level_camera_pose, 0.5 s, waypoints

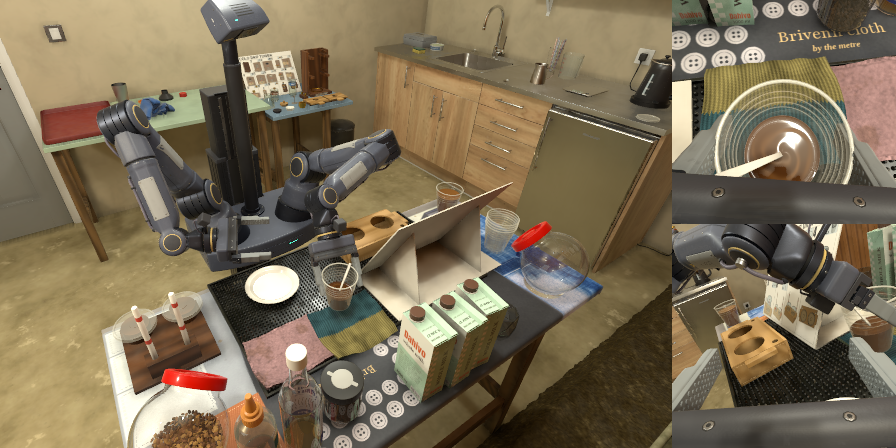R -182 618 811, 98 7 17, 15 23 -96, 110. L 16 684 700, 23 74 -63, -94 0 -34, 87. Base. Camera 782, 0 58 82, 100 0 0
R454654453598507517515523404110 L504671425523574437406500466087 B500500500

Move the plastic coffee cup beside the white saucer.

R455654453598507517515523404110 L498671437544574450424500434085
